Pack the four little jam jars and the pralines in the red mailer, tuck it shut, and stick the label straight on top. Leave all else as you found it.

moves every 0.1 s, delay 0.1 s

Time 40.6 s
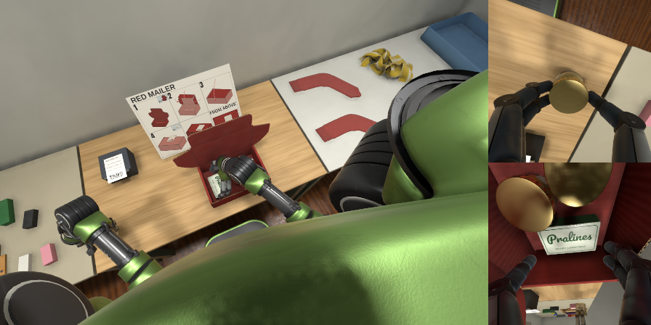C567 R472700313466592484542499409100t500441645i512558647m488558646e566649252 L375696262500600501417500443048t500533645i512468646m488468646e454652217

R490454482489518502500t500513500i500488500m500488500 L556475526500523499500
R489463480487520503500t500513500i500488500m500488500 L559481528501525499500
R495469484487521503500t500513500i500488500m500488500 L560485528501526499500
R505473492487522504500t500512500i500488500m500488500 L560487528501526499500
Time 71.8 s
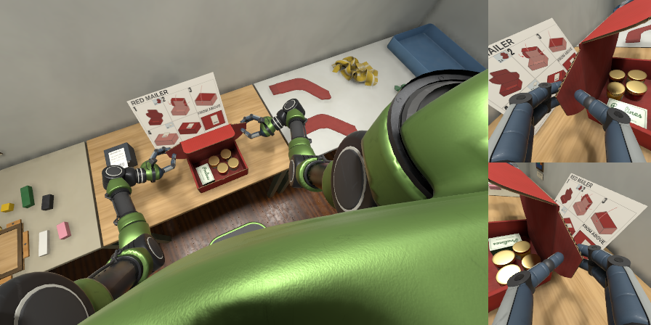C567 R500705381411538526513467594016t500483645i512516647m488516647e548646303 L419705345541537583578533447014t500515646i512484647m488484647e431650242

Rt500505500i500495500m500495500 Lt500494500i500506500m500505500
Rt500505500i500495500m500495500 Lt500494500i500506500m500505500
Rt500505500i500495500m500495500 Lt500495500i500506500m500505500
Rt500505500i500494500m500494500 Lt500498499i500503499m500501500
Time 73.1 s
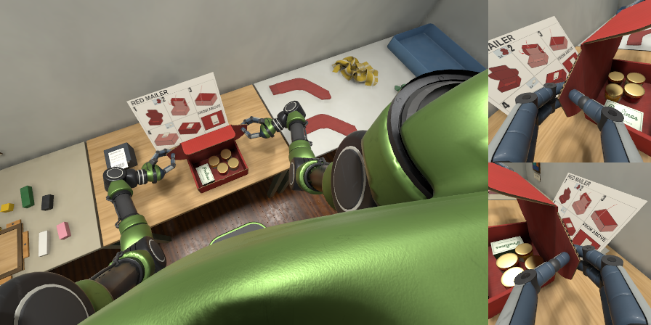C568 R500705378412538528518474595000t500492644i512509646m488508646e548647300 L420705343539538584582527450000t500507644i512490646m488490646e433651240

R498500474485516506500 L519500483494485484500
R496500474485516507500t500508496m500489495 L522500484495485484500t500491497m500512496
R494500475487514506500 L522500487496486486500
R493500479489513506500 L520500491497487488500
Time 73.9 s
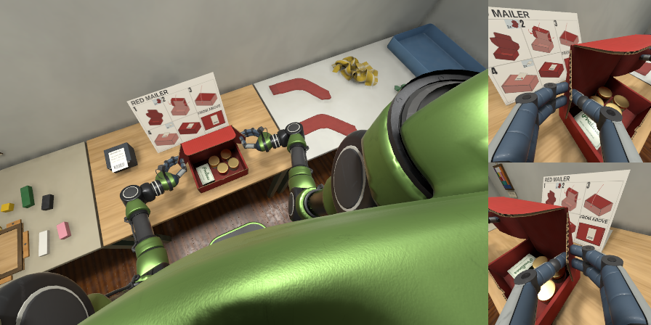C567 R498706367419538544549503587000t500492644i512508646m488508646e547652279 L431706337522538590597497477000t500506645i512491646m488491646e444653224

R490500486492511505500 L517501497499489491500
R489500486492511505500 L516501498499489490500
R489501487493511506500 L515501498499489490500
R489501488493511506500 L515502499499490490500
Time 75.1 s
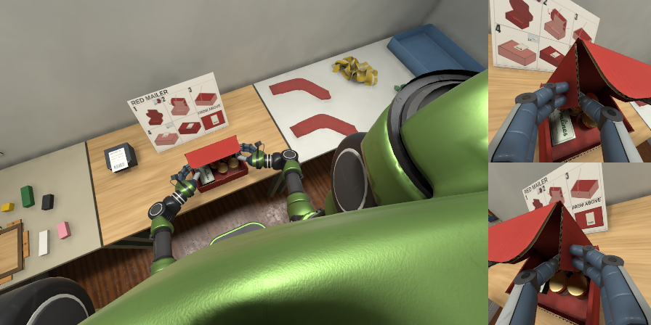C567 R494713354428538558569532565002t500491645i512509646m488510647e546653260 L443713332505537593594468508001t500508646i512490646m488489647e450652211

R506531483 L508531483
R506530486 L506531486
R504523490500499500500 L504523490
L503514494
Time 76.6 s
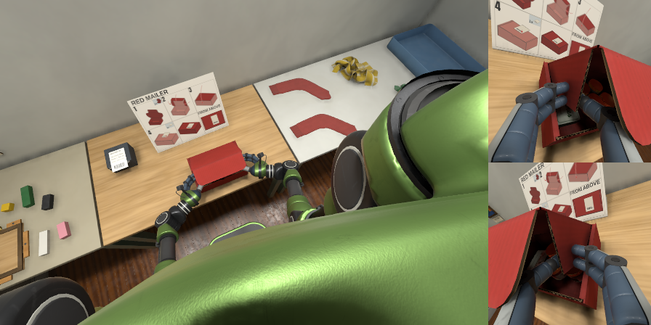C567 R497725348427538557568533565009t500486645i512512645m488513646e546653262 L446724325506537593594467507000t500508646i512491646m488490646e449652213

Rt500495500i500504501m500505500
hold
R502500498t500499500
R508500488t500506498i500496499m500496499 Lt500487493m500511495
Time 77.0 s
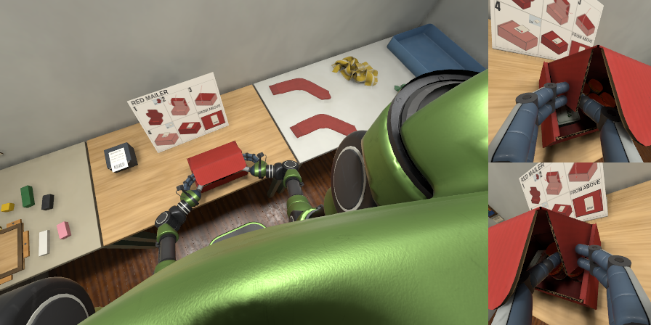C567 R497725348427538557568533565020t500481645i512517646m488519646e546653262 L446724325506537593594467507000t500508646i512491646m488490646e449652213

R516499477t500507498m500495499
R522498466
R528496463
R537491473t500496502i500502501m500500501
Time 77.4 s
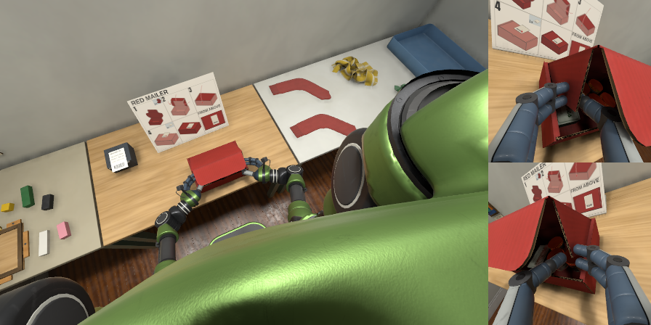C567 R502724341427538557568533565010t500487644i512514646m488515645e545652257 L446724325506537593594467507000t500508645i512491646m488490646e449652212

R544485489499500499500t500500502i500498501m500499501
R534480512496500494500t500501502i500497501m500497501
R518478530493501488500t500504500m500496500
R502477542490502483500t500505500i500495500m500495500
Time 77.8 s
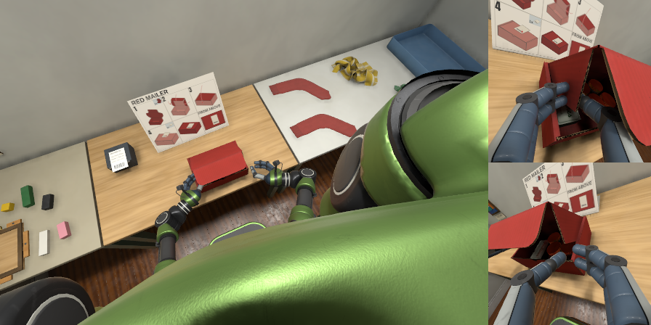C567 R513720338428541556569532564009t500487646i512512647m488514647e540652253 L446724326506537593594467507000t500508645i512491646m488490646e449652213

R493475546490502481500t500505500i500495500m500495500
R488473546489503481500t500505500i500495500m500495500
R482472544490502481500t500505500i500495500m500495500
R473471537489502481500t500501500i500499500m500498500
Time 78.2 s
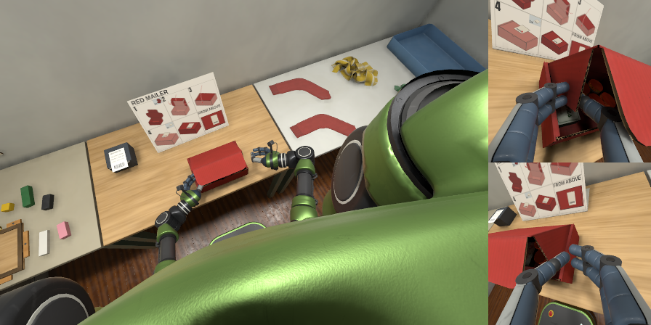C567 R511713353441562552577524559000t500492646i512507647m488508647e543652254 L446724326506537593594467507000t500508645i512491646m488490646e449652213

R464472529489501481500t500504499i500497499m500497499
R454474515489501481500t500508496i500493497m500494497 Li500507498
R447478503490501481500t500513494i500490496m500491496
R443483491490500481500t500509495i500492496m500493497
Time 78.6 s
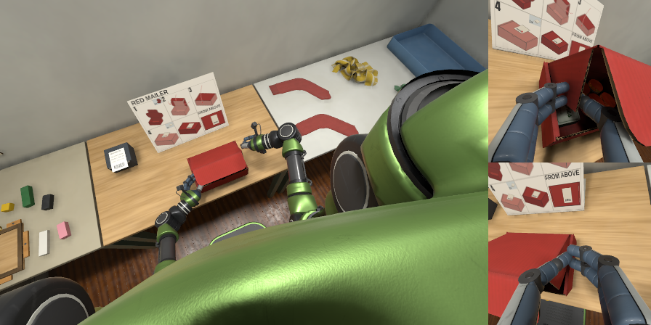C567 R498704361459581542582512556000t500497644i512504646m488505645e547653262 L446724325506537593594467507000t500508645i512491646m488490646e449652212

R442487483490499482500t500501499i500498499m500499500
R447494477491499484500t500501500i500499500
R456500474492499487500t500501500
R474508475495500491500m500499500
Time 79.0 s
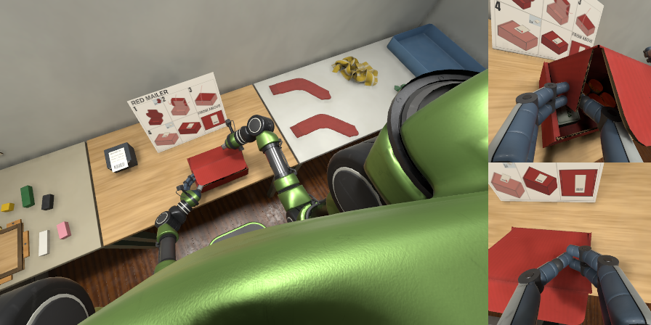C567 R482702356474590534583503556000t500496645i512504646m488505646e547653267 L446724325506537593594467507000t500508645i512491646m488490646e449652212

R490513478i500498499
R501512485
hold
R502502497
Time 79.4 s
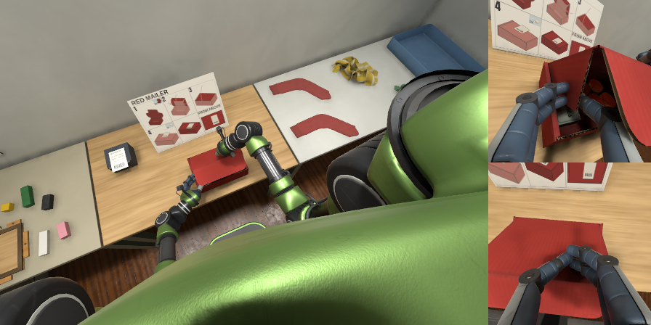C567 R478705350480593531583499555000t500496645i512504646m488505646e547653267 L446724325506537593594467507000t500508645i512491646m488490646e450652212

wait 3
Lt500489495i500505499m500509497
Lt500496499i500502500m500503499
Lt500501500i500499500m500499500
Lt500502500i500498500m500498500
Lt500503500i500497500m500497500
Lt500504500i500496500m500496500
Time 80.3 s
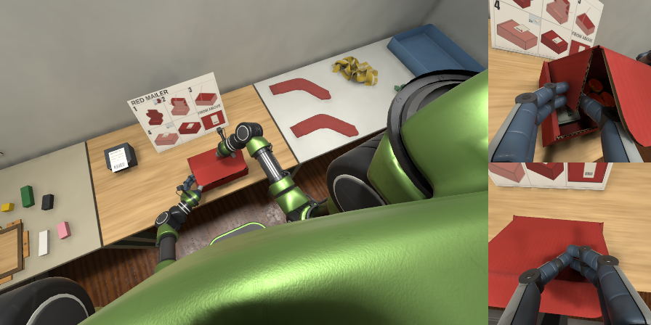C567 R478706349480593531583500556000t500496645i512504646m488505646e547653267 L446725325506537593594467507004t500510646i512490646m488488646e449652213

Lt500507500i500494500m500494500
Li500494500m500493500
Li500495500m500494500
Li500498500
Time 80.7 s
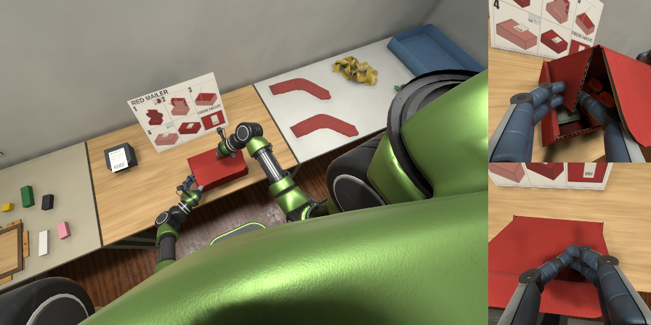C567 R478706349480593531583500556000t500496645i512504646m488505646e547653267 L446725325506537593594467507015t500516646i512484646m488483646e449652213

L501499498i500501500
L503499487t500498499i500501500m500499500
L506499474t500494498i500503499m500504499
L510499461t500490496i500506498m500508498
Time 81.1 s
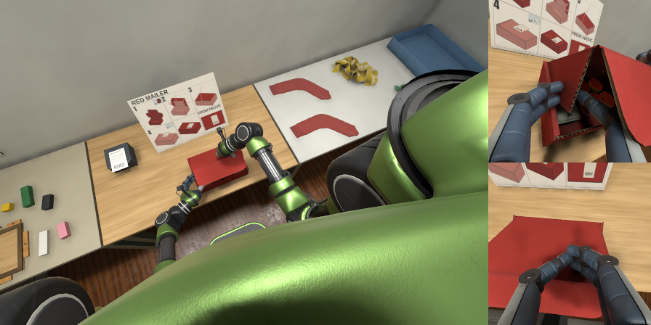C567 R478706349480593531583500556000t500496645i512504646m488505646e547653266 L446725325506537593594467507020t500517646i512482647m488478647e450652212

L513498454t500489495i500509497m500511497
L515497452t500505502i500499501m500503501
L518495454500501501500t500503503i500499502
L518490465500504505500t500502503i500501502m500501502
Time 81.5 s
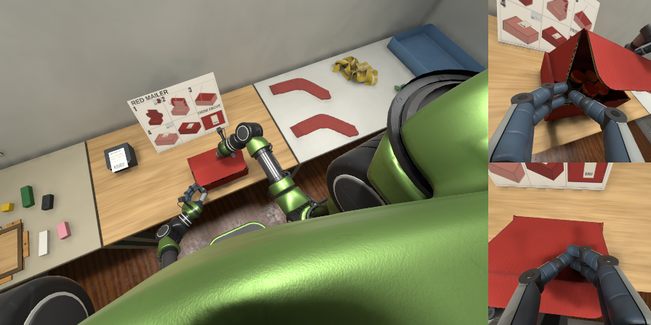C567 R478706349479593531583500556000t500496645i512504646m488505646e547653266 L449724312506537593594467507003t500508642i512489645m488487645e455650202

L516486478501508511500m500504501
L515484491502511516500t500496500i500505500m500505500
L515485499501511520500t500496500i500505500m500506500
L515486503500510521500t500496501i500505500m500506500
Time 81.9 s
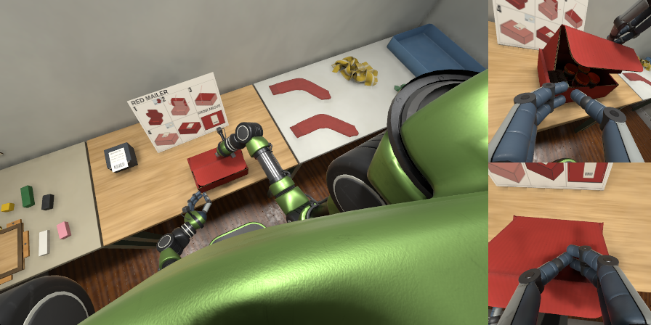C567 R478706350479593531583500556000t500496645i512504646m488505646e547653267 L455721303509537592597476500004t500510645i512489647m488488647e459647193

L515487506500508522500t500497500i500505500m500506500
L514488506499506523500t500499499i500502499m500502499
L515489507499504523500t500494497i500505498m500505498
L514489507498502524500t500490496i500508497m500507497
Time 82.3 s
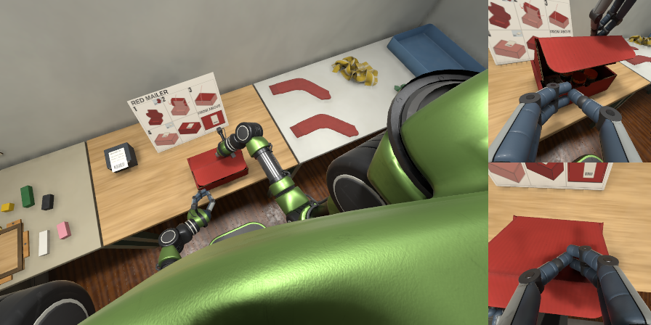C567 R478706349480593531583500556000t500496645i512504646m488505646e547653267 L460717304509540591600500490000t500506645i512494647m488494647e454645187

L515489506498501523500t500488494i500510496m500509496
L514489506497500524500t500494498i500505498m500505498
L514488507497500523500t500499500i500501500m500501500
L515487509496500523500
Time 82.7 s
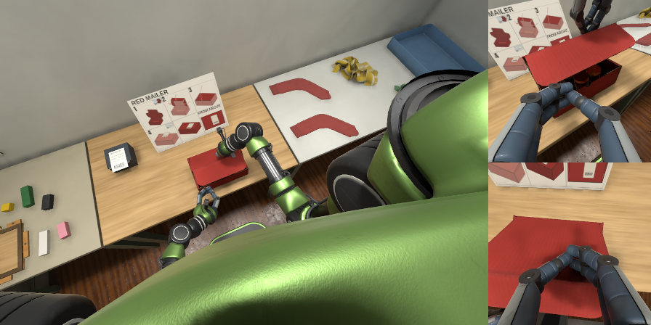C567 R478706349480593531583500556000t500496645i512504646m488505646e547653267 L464714307500544590596526488000t500503644i512496646m488496646e442644183

L515487510496500523500
L515486511496500523500
L513486512496500523500
L510485515495502523500
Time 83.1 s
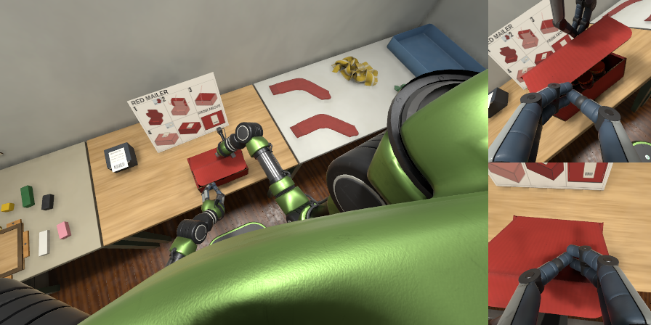C567 R478706349480593531583500556000t500496645i512504646m488505646e547653267 L469710310489547588586549485000t500504645i512495647m488495646e431645188

L508486518495504522500
L503490522496506519500
L500495524497508515500
L498499519499507510500
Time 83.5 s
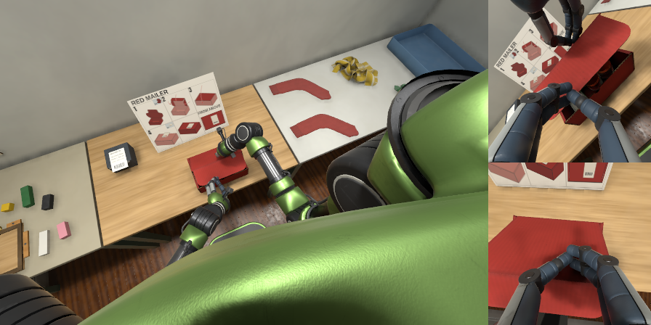C567 R478706349480593531583500556000t500496645i512504646m488505646e547653267 L471706315481547586571567479000t500504645i512495647m488495646e430648197

hold
hold
hold
hold
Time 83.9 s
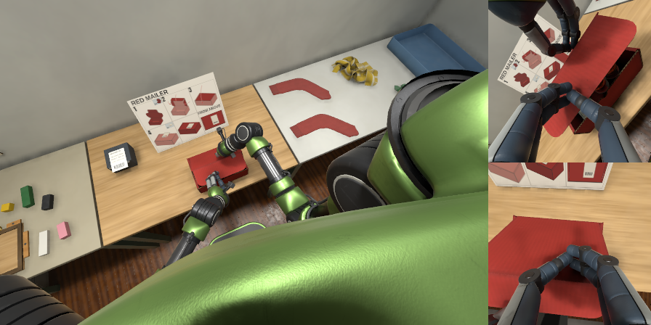C567 R478706349480593531583500556000t500496645i512504646m488505646e547653266 L471706320482546587564573474000t500504645i512495647m488495646e433649200

hold
R501501497 L500510501
R502503496 L500520503
R503506494 L501528502
R503507493499500500500 L503529501
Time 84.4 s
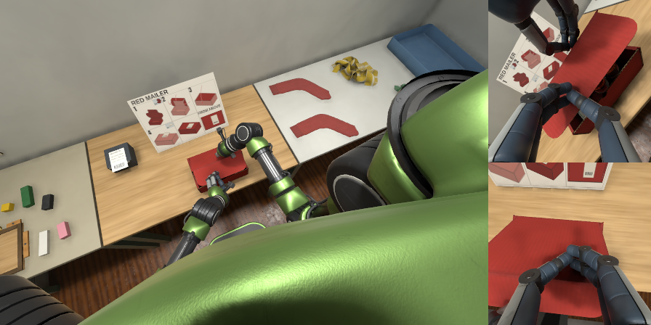C567 R478706349480593531583500555000t500496645i512504646m488505646e547653266 L471708321482546587564573474000t500504645i512495647m488495646e434650201

R503507493499501500500 L503529501
R503507493499501499500 L502528504
R503506494499502499500 L499527505
R503506495499502499500 L496525506
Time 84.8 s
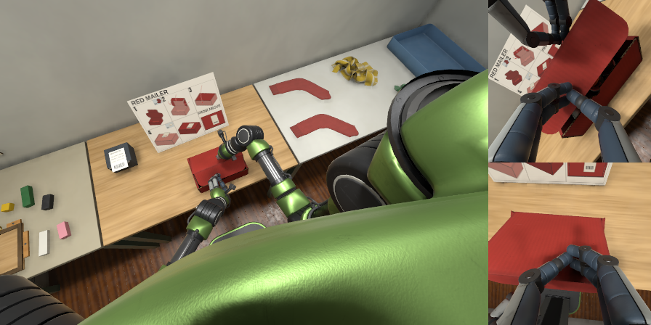C567 R479708347480593530584500555000t500496645i512504646m488505646e548653265 L471718322482546587564573475000t500504645i512495647m488495646e435650204

R502506495499502499500 L494521506
R502506495498502499500 L493518505
R502508494498503499500 L495511502
R503510493497503499500 L498505499
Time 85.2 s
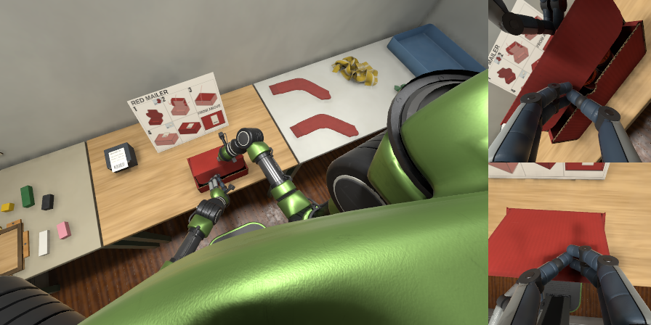C567 R480710346482594530585500553000t500496645i512504646m488505646e548653264 L470725324482546587564573475000t500504645i512495647m488495646e438651207

R504513492497504498500 L501500496
R504514491497504498500 L502499495
R503512493 L502498496
R502507495
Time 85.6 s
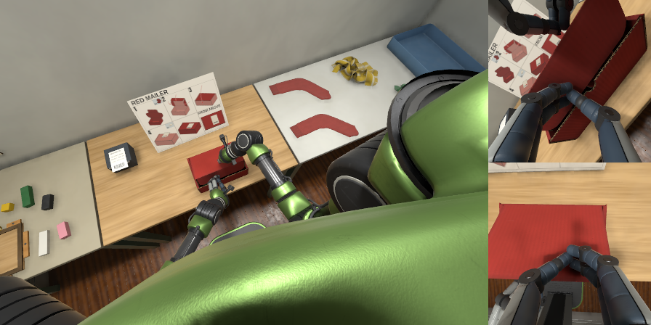C567 R481714344485595528587500550000t500496645i512504646m488505646e549653263 L469727323482546587564573474000t500504645i512496646m488495646e438651207

hold
hold
R501501498
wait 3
R501501498 L501499498
R502505497499502500500 L502499487
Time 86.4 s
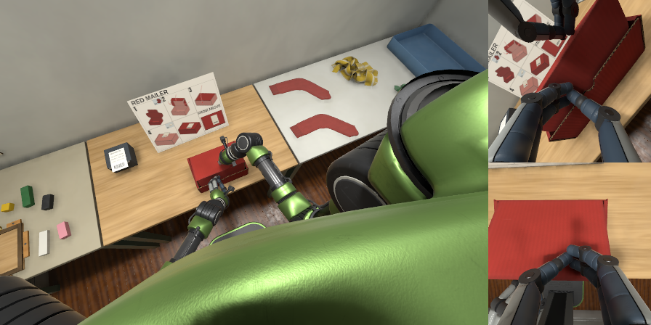C567 R481716343485595527587500549000t500496645i512504646m488505646e549653263 L470726322482546587564573474000t500504645i512496646m488496646e437651207

R503510495498503499500 L500497475501500500500t500499500
R504517493496505498500 L484490466506500502500t500503500i500498500m500498500
R505523491495506497500 L464482465511500504500t500510500i500491500m500491500
R505525492495507497500 L447477470512501507500t500514500i500487500m500487500
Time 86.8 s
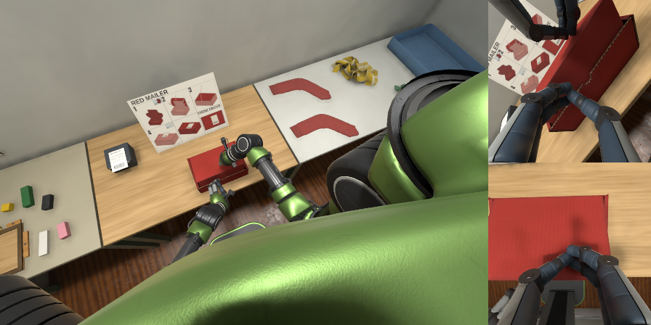C567 R482718342487596525589500546000t500496645i512504646m488504646e549653263 L469725317482545587563573475000t500505645i512495647m488495646e434650202

R505525493495506498500 L439477477508501511500i500488500
R504521495496506499500 L434485491501501515500
R504518496497504499500 L432493504495500517500
R503514497498503499500 L430500515490500518500
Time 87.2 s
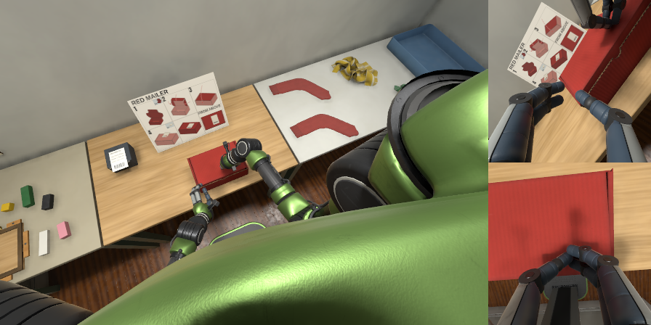C567 R484726341491597521592500540000t500496645i512504646m488504646e549653264 L451718309479535591555581482018t500518645i512483646m488483646e437645187

R502510498 L430503519487500518500
R501506499 L428504520486501517500
R500501500 L427504519487501516500
R500490501 L427504518488500513500
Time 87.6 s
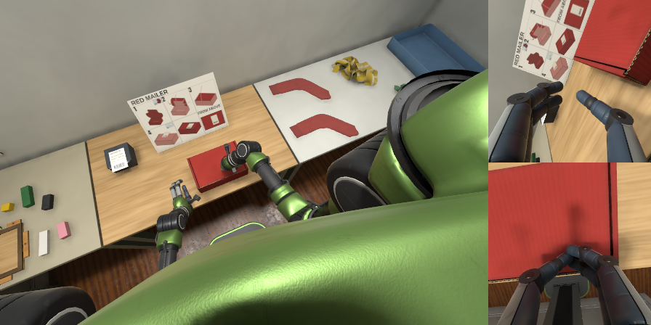C567 R484730339493598519593500537000t500496645i512504646m488504646e548653264 L428719314473541587539588471020t500519645i512482646m488482646e450647192

R501480505 L427504517489500511500
R503477518498497498500 L427504517491500509500
R505481532495494495500 L427504517492500508500
R507488546492491493500 L427505518494500506500
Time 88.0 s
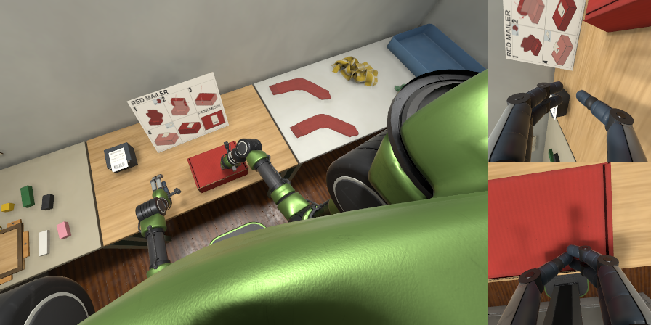C567 R484726341493598519592500538000t500496645i512504646m488505646e548653265 L405720320468547583526588460020t500519645i512482646m488482646e453651207

R508492553490489492500 L427505518495499505500
R509494557490489491500 L427505519
R510494554490489491500 L428505518498499502500
R508494538493492493500 L428504517
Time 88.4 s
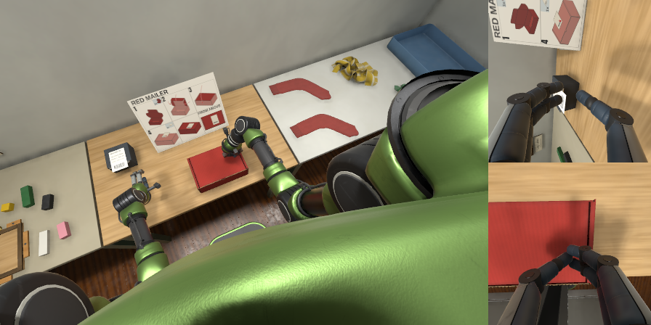C567 R487723356499600509588496548000t500496645i512504646m488505646e539652283 L382722325466549580521587456020t500519645i512482646m488482646e446653222

R505495520 L430504517499500501500
L438505518
L449507518
L467505514
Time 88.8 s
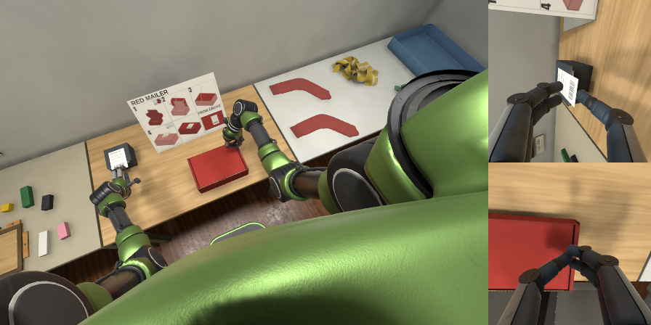C568 R489722365505600503584495554000t500496645i512504646m488505646e535648295 L359724331465549580520587455020t500519645i512482646m488482646e432651236

hold
hold
L500499500
L501499499
